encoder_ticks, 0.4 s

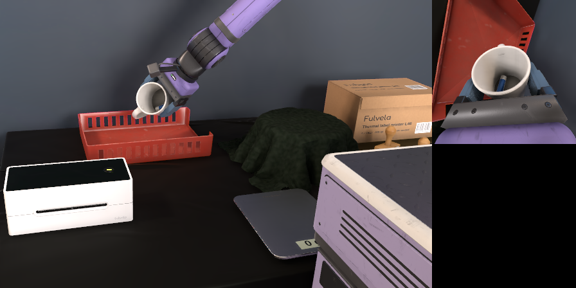R joints -13 67 34 84 56 -10 9, 886 422 129, 41 53 -74, 62 44 65, 77. Camera -238 666 485, 87 -31 -38, -32 -95 6
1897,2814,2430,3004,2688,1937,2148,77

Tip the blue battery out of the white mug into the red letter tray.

1902,2865,2476,2975,2590,1792,2146,67
